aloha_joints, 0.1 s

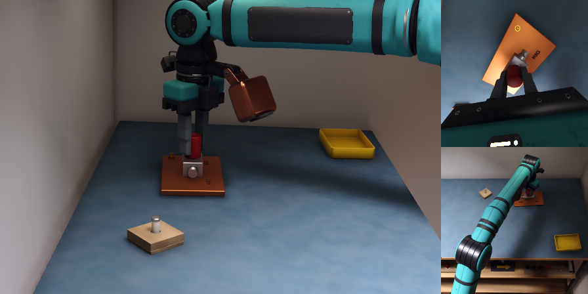R joints 31 37 57 0 86 -165, 873 -486 863, 0 0 -100, -72 -70 0, 29. Camera 950 759 1278, -10 -94 -32, -100 9 4
[0.540, 0.644, 1.000, 0.003, 1.494, -2.880, 0.26]

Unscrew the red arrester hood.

[0.540, 0.645, 0.999, 0.004, 1.495, -2.879, 0.36]
